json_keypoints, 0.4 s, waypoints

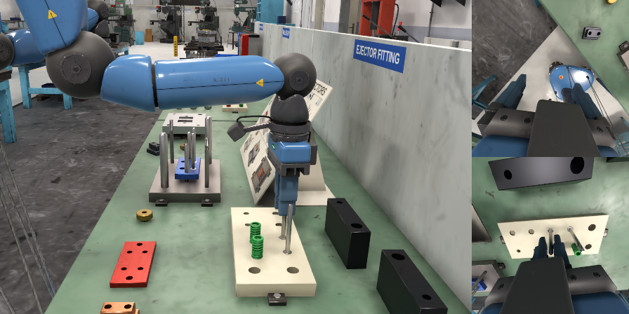R 455 -418 87, 0 0 -100, -48 -88 0, 17. L 417 335 182, 0 0 -100, 0 -100 0, 94. Base. Camera -37 -916 398, 58 76 -31, 80 -60 2
{"right": {"points": [454.3, -417.9, 207.1, 463.6, -401.4, 87.2, 446.1, -433.8, 87.0]}, "left": {"points": [417.3, 335.5, 301.9, 417.2, 278.5, 181.9, 417.2, 392.5, 181.9]}, "base": [0.0, 0.0, 0.000]}

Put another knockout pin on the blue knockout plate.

{"right": {"points": [454.1, -418.0, 207.1, 459.5, -408.9, 87.2, 449.9, -426.5, 87.1]}, "left": {"points": [417.4, 335.4, 302.1, 417.4, 278.4, 182.1, 417.4, 392.4, 182.1]}, "base": [0.0, -0.1, 0.000]}
